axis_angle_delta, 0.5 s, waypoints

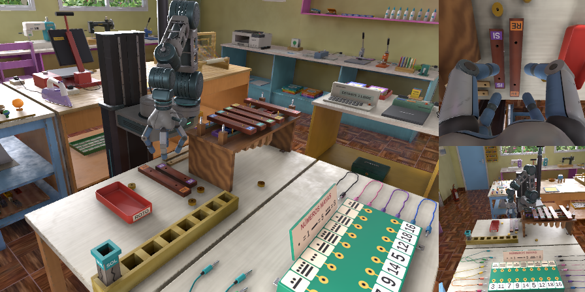R 332 -187 138, 0 1 -100, -71 -71 0, 70, tips 0 -44 157, 44 0 158, 0 45 157, -45 0 157. Base. Camera 1100 -846 642, -56 71 -44, 77 63 5

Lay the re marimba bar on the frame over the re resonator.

position: -0.5 -1.6 -11.0; rotation: -0.60 -0.33 -0.73 0.7; thumb: 0.0 0.1 -0.1; index: 0.0 0.0 0.0; middle: 0.0 0.0 0.0; ring: 0.0 0.0 0.0
base: 0.0 0.0 0.0
